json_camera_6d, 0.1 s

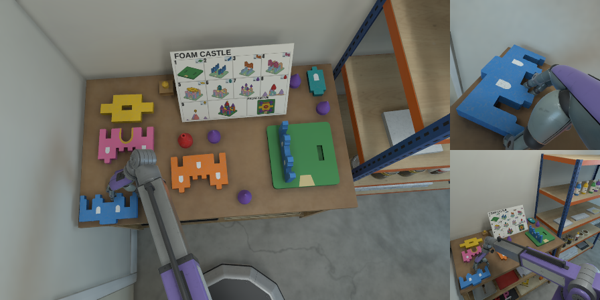R -368 168 1164, 3 59 81, -100 6 -1, 74, tips 15 2 122, 24 96 121, 6 87 123, -8 29 70, -16 30 60. Base. Camera 2004, 0 -28 -96
{"arm": {"position": [-0.368, 0.168, 1.164], "rotation": [0.054, 0.805, -0.591, -0.998, 0.060, -0.010], "gripper": 0.074, "thumb": [0.015, 0.002, 0.122], "index": [0.024, 0.096, 0.121], "middle": [0.006, 0.087, 0.123], "ring": [-0.008, 0.029, 0.070], "little": [-0.016, 0.030, 0.060]}, "base": [0.000, 0.000, 0.000]}

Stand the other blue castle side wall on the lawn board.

{"arm": {"position": [-0.368, 0.160, 1.136], "rotation": [0.053, 0.813, -0.580, -0.998, 0.054, -0.016], "gripper": 0.060, "thumb": [0.016, 0.015, 0.122], "index": [0.023, 0.087, 0.123], "middle": [0.006, 0.085, 0.123], "ring": [-0.008, 0.028, 0.066], "little": [-0.016, 0.030, 0.058]}, "base": [0.000, 0.000, 0.000]}
